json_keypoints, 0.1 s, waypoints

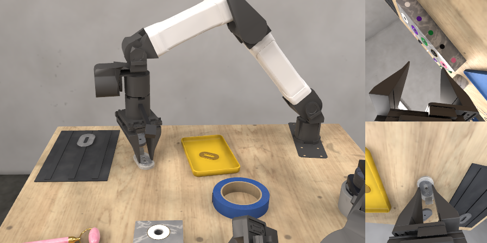R 460 -133 21, 3 -3 -100, 87 50 1, 28. L 276 334 118, 87 -25 -42, -9 76 -64, 75. Camera 296 692 504, 8 -90 -42, -100 -9 0
{"right": {"points": [457.0, -129.5, 140.6, 439.8, -145.2, 20.5, 481.0, -121.4, 20.9]}, "left": {"points": [171.8, 364.0, 168.6, 272.3, 369.9, 87.8, 280.6, 297.5, 148.7]}}

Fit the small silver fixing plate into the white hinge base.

{"right": {"points": [457.5, -130.9, 141.1, 440.5, -144.9, 20.9, 480.2, -121.6, 21.4]}, "left": {"points": [171.8, 364.0, 168.6, 272.3, 369.8, 87.8, 280.6, 297.4, 148.7]}}
